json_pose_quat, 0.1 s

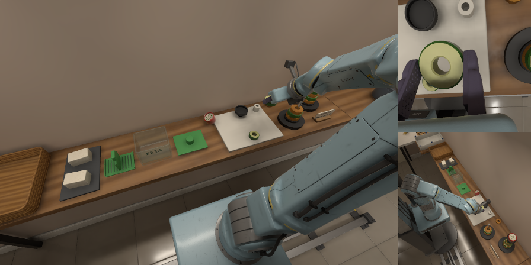R 405 -285 149, 57 5 -82, 8 -100 0, 47. Base. Camera 12 160 573, 60 -20 -78, -32 -95 0
{"arm": {"position": [0.405, -0.285, 0.149], "rotation": [0.013, -0.953, -0.037, -0.302], "gripper": 0.047}, "base": [0.000, 0.000, 0.000]}

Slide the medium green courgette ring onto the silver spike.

{"arm": {"position": [0.398, -0.331, 0.171], "rotation": [-0.003, -0.953, 0.012, -0.302], "gripper": 0.046}}
